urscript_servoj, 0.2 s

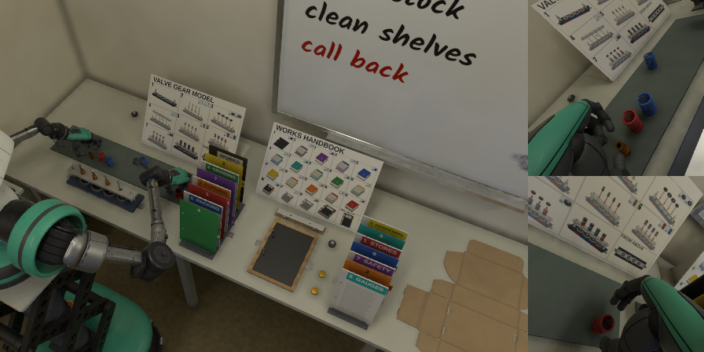R joints 34 39 -48 97 17 -69 59, 538 -202 69, 0 1 -100, 97 -23 0, 47, tips 15 16 125, 24 78 125, 6 78 125, -10 40 66, -21 39 59. L joints 27 42 -35 85 61 -46 -10, 533 214 43, -2 -14 -99, -88 47 -5, 19, tips 16 -23 106, 17 -71 108, 7 -43 75, -10 -40 66, -21 -40 59. Torso joints 297. Base. Camera -273 -937 1576, 54 25 -80, 46 -89 3
servoj([0.5980, 0.6868, -0.8382, 1.6912, 0.2939, -1.2085, 1.0349]) # right
rq_move(131) # right
set_thumb([0.015, 0.016, 0.125]) # right
set_index([0.024, 0.078, 0.125]) # right
set_middle([0.006, 0.078, 0.125]) # right
set_ring([-0.010, 0.040, 0.066]) # right
set_little([-0.021, 0.039, 0.059]) # right
servoj([0.4700, 0.7344, -0.6067, 1.4914, 1.0693, -0.8111, -0.1740]) # left
rq_move(204) # left
set_thumb([0.016, -0.023, 0.106]) # left
set_index([0.017, -0.071, 0.108]) # left
set_middle([0.007, -0.043, 0.075]) # left
set_ring([-0.010, -0.040, 0.066]) # left
set_little([-0.021, -0.040, 0.059]) # left
set_torso([0.297])
set_base([0.000, 0.000, 0.0000])

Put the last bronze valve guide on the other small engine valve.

rq_move(133) # right
set_ring([-0.010, 0.041, 0.066]) # right
servoj([0.4692, 0.7339, -0.6069, 1.4914, 1.0652, -0.8090, -0.1718]) # left
set_thumb([0.017, -0.022, 0.107]) # left
set_little([-0.021, -0.040, 0.060]) # left
set_base([0.000, 0.000, -0.0002])
